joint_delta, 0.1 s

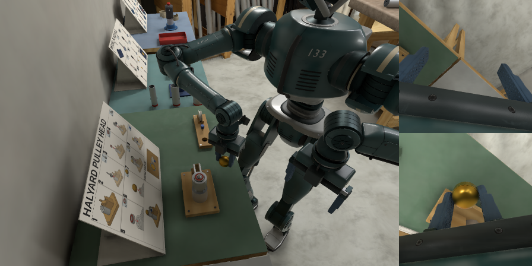R joints 82 22 -99 112 -101 82 -104, 355 -33 87, 0 -1 -100, -25 97 -1, 39. L joints 92 66 -84 128 -84 95 -118, 350 248 214, -1 -1 -100, 0 100 -1, 110. Torso joints 410. Base. Camera 773 333 746, -46 -55 -69, -75 66 -2

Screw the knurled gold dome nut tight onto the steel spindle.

R542496532477559529383491 B500500500
